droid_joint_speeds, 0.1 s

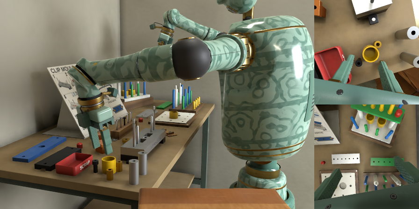R joints 104 47 -69 83 123 -116 54, 609 -297 1103, 32 11 -94, 34 -94 0, 110. L joints 93 94 -93 99 132 -99 -77, 358 518 898, -7 -20 -98, -94 34 -1, 52. Torso joints 277. Base. Camera -177 1209 1198, 45 -87 -20, -88 -47 1

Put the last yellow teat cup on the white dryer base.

[0.00, 0.00, 0.00, 0.00, 0.00, 0.00, 0.00, 0.00, -0.12, 0.14, -0.13, 0.25, -0.29, 0.44, -0.13, 0.53, 0.000, 0.000, 0.000, 0.00]
